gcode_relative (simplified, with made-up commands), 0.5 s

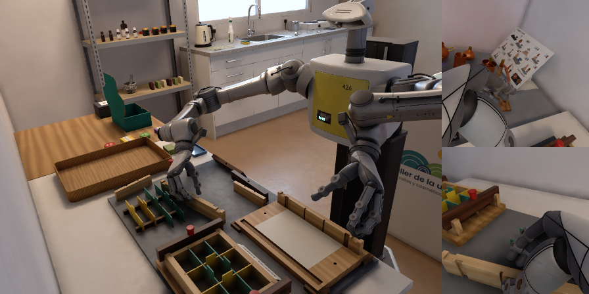R 659 -126 850, -13 56 -82, 97 23 0, 27, tips 15 29 135, 25 72 136, 7 72 136, -11 73 131. L 580 348 1024, 80 -18 -57, -22 -97 0, 104, tips 9 10 133, 25 -112 135, 6 -113 135, -11 -113 131. Base. Camera 1069 687 1449, -49 -75 -43, -82 57 -6

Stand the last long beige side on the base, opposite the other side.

T1 G91 G1 X0.2 Y-0.2 Z-12.8
